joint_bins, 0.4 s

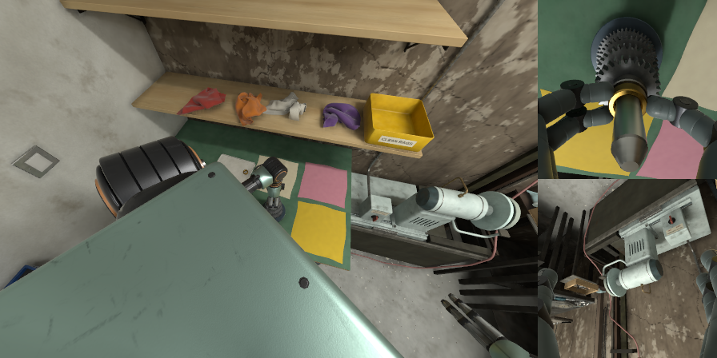R joints -27 75 141 32 -62 -32, 418 -328 1162, 57 1 -82, 0 100 1, 126, tips 0 -75 146, 12 74 147, -12 74 147. L joints -11 17 106 17 -93 -131, 360 315 942, 1 0 -100, 72 70 1, 25, tips 0 23 129, 12 -19 130, -12 -19 130. Torso joints 943. Base. Head 49 57. Camera 98 51 1691, 36 41 -84, 75 -66 0

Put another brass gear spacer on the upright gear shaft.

128 128 128 128 128 128 255 128 128 128 128 128 128 128 128 128 128 128 128 128 128 128 69 128 133 129 128 123 129 128 122 129 128 128 128 128 128 128
